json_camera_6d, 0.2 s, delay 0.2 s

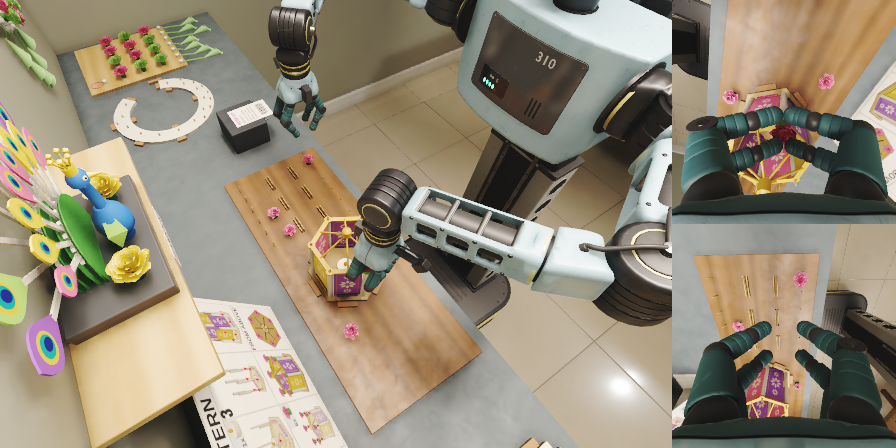R -81 -231 853, 0 56 83, 85 -44 29, 25, tips 19 -20 131, 19 21 131, -19 21 131, -19 -21 131. L 74 89 705, 1 56 83, -62 66 -44, 0, tips 19 7 109, 19 -9 109, -19 -9 109, -19 8 109. Base. Camera 789, 0 -56 -83
{"right": {"position": [-0.081, -0.231, 0.853], "rotation": [-0.527, -0.705, 0.475, 0.850, -0.437, 0.295], "gripper": 0.025, "thumb": [0.019, -0.020, 0.131], "index": [0.019, 0.021, 0.131], "middle": [-0.019, 0.021, 0.131], "ring": [-0.019, -0.021, 0.131]}, "left": {"position": [0.074, 0.089, 0.705], "rotation": [0.788, 0.506, -0.351, -0.616, 0.656, -0.436], "gripper": 0.000, "thumb": [0.019, 0.007, 0.109], "index": [0.019, -0.009, 0.109], "middle": [-0.019, -0.009, 0.109], "ring": [-0.019, 0.008, 0.109]}, "base": [0.000, 0.000, 0.000]}

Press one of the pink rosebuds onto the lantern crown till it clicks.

{"right": {"position": [-0.081, -0.231, 0.853], "rotation": [-0.527, -0.705, 0.475, 0.850, -0.437, 0.295], "gripper": 0.025, "thumb": [0.019, -0.020, 0.131], "index": [0.019, 0.021, 0.131], "middle": [-0.019, 0.021, 0.132], "ring": [-0.019, -0.022, 0.132]}, "left": {"position": [0.074, 0.097, 0.716], "rotation": [0.788, 0.507, -0.349, -0.616, 0.657, -0.436], "gripper": 0.000, "thumb": [0.019, 0.004, 0.108], "index": [0.019, -0.005, 0.108], "middle": [-0.019, -0.005, 0.108], "ring": [-0.019, 0.004, 0.108]}, "base": [0.000, 0.000, 0.000]}
